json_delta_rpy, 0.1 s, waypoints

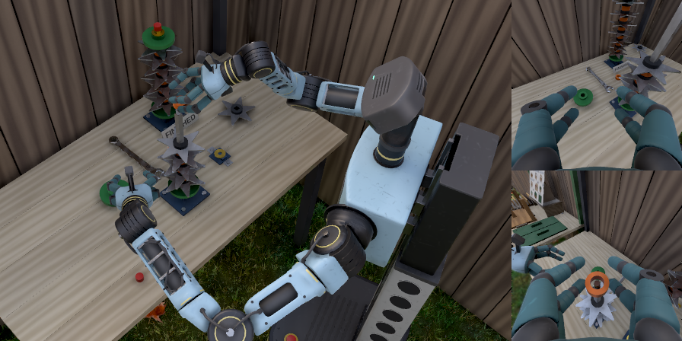R 572 35 415, 74 44 -51, 51 -86 0, 30, tips 19 -23 131, 19 23 131, -19 24 131, -19 -23 131. L 604 219 260, 54 -68 -50, -78 -62 0, 53, tips 19 35 131, 19 -35 131, -19 -35 131, -19 35 131. Base. Camera 20 885 1429, 22 -57 -79, -90 -43 5

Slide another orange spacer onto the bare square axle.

{"right": {"position": {"x": 5.4, "y": 3.7, "z": -31.5}, "rotation": {"roll": 0.3, "pitch": -0.4, "yaw": -0.3}, "thumb": {"thumb_x": 0.0, "thumb_y": 0.3, "thumb_z": 0.1}, "index": {"index_x": 0.0, "index_y": 0.3, "index_z": 0.1}, "middle": {"middle_x": 0.0, "middle_y": -8.1, "middle_z": -2.9}, "ring": {"ring_x": 0.0, "ring_y": 8.0, "ring_z": -3.0}}, "left": {"position": {"x": -0.4, "y": -0.5, "z": 0.1}, "rotation": {"roll": -0.3, "pitch": 0.2, "yaw": -0.3}, "thumb": {"thumb_x": 0.0, "thumb_y": 0.2, "thumb_z": 0.0}, "index": {"index_x": 0.0, "index_y": -0.3, "index_z": 0.0}, "middle": {"middle_x": 0.0, "middle_y": 0.6, "middle_z": -0.2}, "ring": {"ring_x": 0.0, "ring_y": -0.3, "ring_z": 0.2}}, "base": {"forward": 0.0, "left": 0.2, "turn_left": 0.0}}
